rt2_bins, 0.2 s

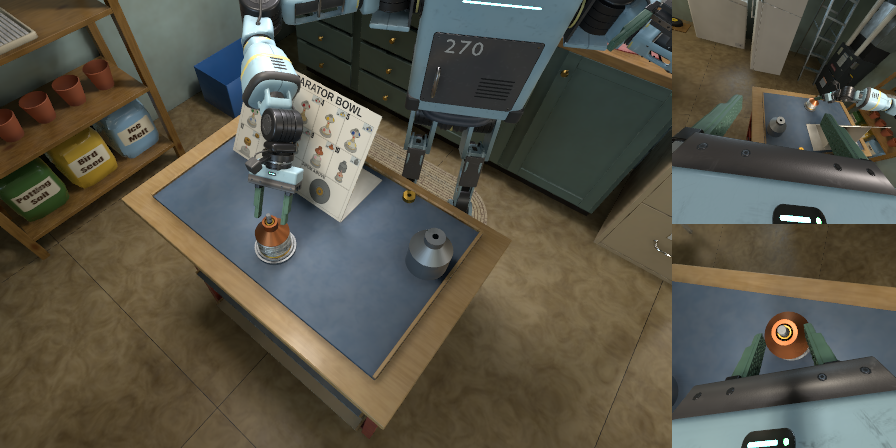R 567 -439 142, 57 -6 -82, -11 -99 0, 55. L 422 184 521, 64 -66 -39, -67 -73 13, 110. Base. Camera 1064 -186 903, -55 -11 -83, -19 98 0

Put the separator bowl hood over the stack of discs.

0 117 146 143 128 128 137 106 128 128 128 128 128 128 0 128 128 128
